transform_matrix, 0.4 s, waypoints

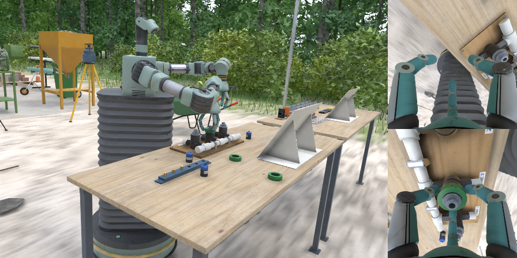R 405 -197 93, 0 0 -100, -17 99 0, 57, tips 0 -37 146, 32 17 146, -31 19 147. L 501 54 184, 0 0 -100, 54 -84 0, 70, tips 0 43 146, 37 -21 146, -37 -21 146. Base. Camera 101 -1774 484, 13 96 -24, 99 -12 6
right matrix: -0.986 -0.165 -0.003 0.405 -0.165 0.986 0.001 -0.197 0.003 0.002 -1.000 0.093; gripper: 0.057; thumb: 0.000 -0.037 0.146; index: 0.032 0.017 0.146; middle: -0.031 0.019 0.147
left matrix: 0.840 0.543 -0.001 0.501 0.543 -0.840 0.001 0.054 0.000 -0.002 -1.000 0.184; gripper: 0.070; thumb: 0.000 0.043 0.146; index: 0.037 -0.021 0.146; middle: -0.037 -0.021 0.146
base: 0.000 0.000 0.000

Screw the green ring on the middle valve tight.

right matrix: -0.481 -0.877 -0.004 0.406 -0.877 0.481 -0.001 -0.196 0.003 0.003 -1.000 0.094; gripper: 0.069; thumb: 0.000 -0.043 0.146; index: 0.037 0.021 0.146; middle: -0.036 0.022 0.147
left matrix: 0.840 0.542 -0.002 0.501 0.542 -0.840 0.000 0.054 -0.001 -0.001 -1.000 0.184; index: 0.038 -0.022 0.146
